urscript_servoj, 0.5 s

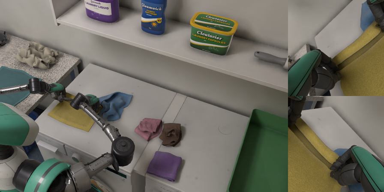R joints 96 32 -82 105 50 -76 62, 576 -15 879, 4 1 -100, 98 20 4, 0, tips 15 39 124, 21 52 126, 2 50 125, -12 46 122, -27 48 109. L joints 90 57 -74 115 54 -71 53, 570 165 878, 4 -1 -100, -99 13 -4, 0, tips 18 -45 122, 18 -60 126, 4 -52 124, -13 -50 122, -27 -52 109. Torso joints 161. Base. Camera -225 -719 2066, 62 30 -72, 44 -90 0
servoj([1.6767, 0.5664, -1.4246, 1.8285, 0.8800, -1.3304, 1.0861]) # right
rq_move(255) # right
set_thumb([0.015, 0.039, 0.124]) # right
set_index([0.021, 0.052, 0.126]) # right
set_middle([0.002, 0.050, 0.125]) # right
set_ring([-0.012, 0.046, 0.122]) # right
set_little([-0.027, 0.048, 0.109]) # right
servoj([1.5622, 0.9960, -1.2952, 2.0076, 0.9492, -1.2422, 0.9208]) # left
rq_move(255) # left
set_thumb([0.018, -0.045, 0.122]) # left
set_index([0.018, -0.060, 0.126]) # left
set_middle([0.004, -0.052, 0.124]) # left
set_ring([-0.013, -0.050, 0.122]) # left
set_little([-0.027, -0.052, 0.109]) # left
set_torso([0.161])
set_base([0.000, 0.000, 0.0000])

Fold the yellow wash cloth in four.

servoj([1.7081, 0.5636, -1.3858, 1.8419, 0.9332, -1.3864, 1.0813]) # right
rq_move(254) # right
set_thumb([0.020, 0.078, 0.102]) # right
set_index([0.019, 0.029, 0.115]) # right
set_middle([0.004, 0.039, 0.119]) # right
set_ring([-0.012, 0.047, 0.122]) # right
servoj([1.6004, 0.9962, -1.2597, 2.0142, 1.0116, -1.3023, 0.8968]) # left
set_thumb([0.020, -0.074, 0.105]) # left
set_index([0.020, -0.035, 0.116]) # left
set_middle([0.005, -0.045, 0.120]) # left
set_ring([-0.013, -0.049, 0.122]) # left
set_base([0.000, 0.000, -0.0003])
